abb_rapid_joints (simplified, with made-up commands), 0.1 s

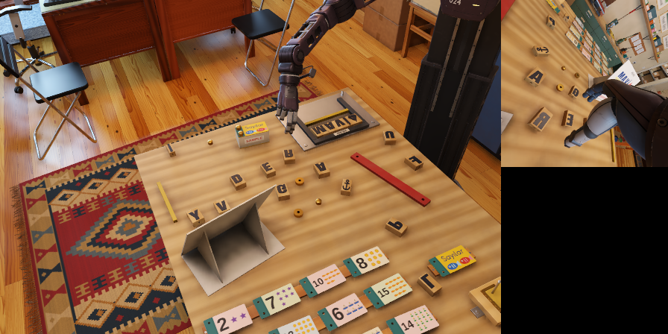R joints 61 39 -62 44 89 -45 -53, 649 -296 160, 15 -17 -97, 76 65 0, 74, tips 12 -4 105, 20 82 105, 5 83 106, -8 34 55, -18 33 50. Torso joints 851. Base. Camera 1536 297 1005, -54 -47 -70, -60 80 -7
MoveAbsJ [60.6,38.6,-61.9,44.0,88.6,-44.6,-53.1], v10, fine, tool0;
g_MoveTo 73.9;
Set_thumb [12.3,-4.0,104.8];
Set_index [20.1,82.3,105.1];
Set_middle [5.3,82.6,105.5];
Set_ring [-8.2,34.4,55.1];
Set_little [-18.2,32.8,50.3];
Set_torso [851.4];
Set_base [0.0,0.0,0.0];

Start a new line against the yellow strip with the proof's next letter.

MoveAbsJ [61.0,38.9,-62.8,44.2,89.3,-44.5,-52.9], v100, fine, tool0;
Set_thumb [12.4,-3.9,104.9];
Set_index [20.0,82.5,105.4];
Set_middle [5.3,82.8,105.5];
Set_little [-18.1,32.9,49.8];
Set_torso [835.5];
Set_base [0.3,0.1,0.0];
